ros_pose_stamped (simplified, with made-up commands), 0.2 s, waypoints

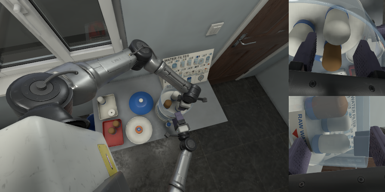R 445 85 1033, 27 95 -18, 5 17 98, 94. L 517 137 1065, 1 0 -100, -70 -71 0, 60. Base. Head 60 69. Camera 188 48 1819, 18 31 -93, 87 -50 0
right_pose: {position: {x: 0.4448, y: 0.0849, z: 1.0325}, orientation: {x: 0.106, y: 0.759, z: 0.636, w: 0.088}}
right_gripper: {position: 0.0940}
left_pose: {position: {x: 0.5165, y: 0.1374, z: 1.0646}, orientation: {x: -0.924, y: 0.381, z: -0.004, w: 0.001}}
left_gripper: {position: 0.0601}
base: {forward: 0.0000, left: 0.0000, turn_left: 0.000}
head: {pan: 1.051, tilt: 1.201}

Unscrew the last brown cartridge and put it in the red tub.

right_pose: {position: {x: 0.4428, y: 0.0830, z: 1.0273}, orientation: {x: 0.106, y: 0.765, z: 0.629, w: 0.089}}
left_pose: {position: {x: 0.4885, y: 0.1625, z: 1.0731}, orientation: {x: -0.914, y: 0.405, z: 0.001, w: 0.002}}
left_gripper: {position: 0.0617}
head: {pan: 1.049, tilt: 1.200}
